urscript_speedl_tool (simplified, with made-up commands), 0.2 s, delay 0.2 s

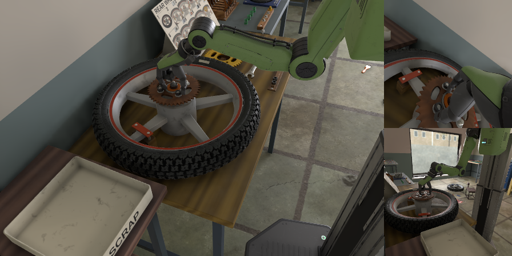R -99 601 805, -1 100 -1, -91 0 41, 37, tips 20 6 125, 15 72 125, 7 43 74, -10 40 66. Base. Camera 777, -4 70 71, 100 6 0

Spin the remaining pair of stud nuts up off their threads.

speedl(in_tool([0.034, 0.025, -0.001, 0.00, 0.06, 0.00]), a=5)
rq_move(183)
set_thumb([-0.009, 0.015, -0.001])
set_index([-0.001, 0.005, 0.000])
set_middle([0.000, 0.000, 0.000])
set_ring([0.000, 0.000, 0.000])
set_base([0.000, 0.000, -0.01])
